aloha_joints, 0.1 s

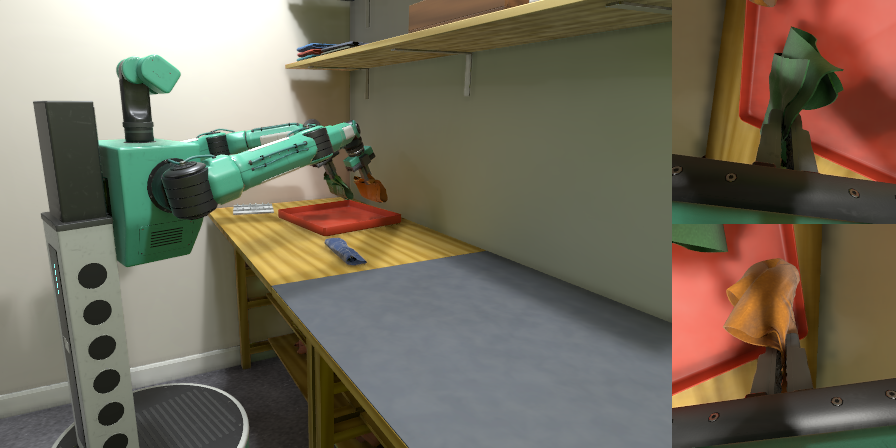R joints 103 -1 -104 35 -90 72 -45, 876 -41 166, 46 -7 -89, 88 -12 46, 6. L joints 96 19 -85 58 77 -76 123, 847 128 168, 46 -6 -89, -88 12 -46, 6. Torso joints 492. Base. Camera -382 -1289 443, 64 73 -25, 75 -66 0
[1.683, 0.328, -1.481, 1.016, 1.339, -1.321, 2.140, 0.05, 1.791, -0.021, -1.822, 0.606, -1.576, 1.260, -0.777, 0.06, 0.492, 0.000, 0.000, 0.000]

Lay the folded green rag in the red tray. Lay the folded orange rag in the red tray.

[1.634, 0.364, -1.489, 1.058, 1.286, -1.254, 2.162, 0.04, 1.752, -0.037, -1.846, 0.612, -1.612, 1.199, -0.745, 0.04, 0.492, 0.000, 0.000, 0.000]
